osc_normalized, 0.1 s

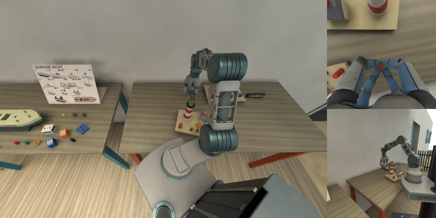R 377 -384 126, 1 0 -100, 100 -6 1, 12, tips 0 -16 158, 16 0 157, 0 15 158, -16 0 157. Base. Head -35 54. Camera -1 121 755, 48 -34 -81, -58 -82 0

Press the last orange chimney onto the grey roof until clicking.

[-0.155, -0.058, 0.030, 0.000, 0.000, 0.000, 1.00, 0.000, 0.000, 0.000, 0.000, 0.000, 0.000, 0.000, 0.000, 0.000, 0.000, 0.000, 0.000, 0.000, 0.000, 0.000, 0.000, 0.000]
